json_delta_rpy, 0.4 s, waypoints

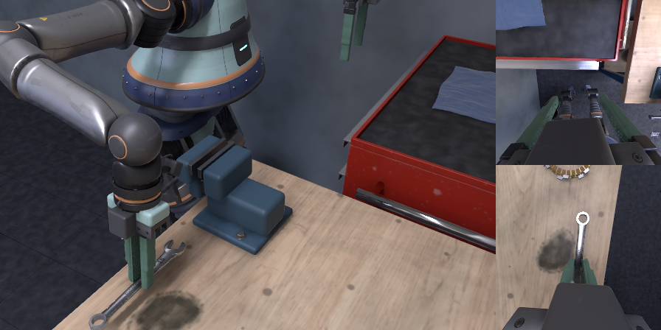R 297 -614 43, 0 -17 -99, -100 8 -1, 15. L 411 -13 206, 0 0 -100, 0 -100 0, 80. Camera 656 -945 597, -38 71 -60, 88 47 0

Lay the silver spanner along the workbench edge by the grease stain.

{"right": {"position": {"x": -23.4, "y": 1.2, "z": -26.0}, "rotation": {"roll": 0.0, "pitch": 0.0, "yaw": -1.8}, "grip": 0.00}, "left": {"position": {"x": 0.2, "y": 0.0, "z": -0.1}}}
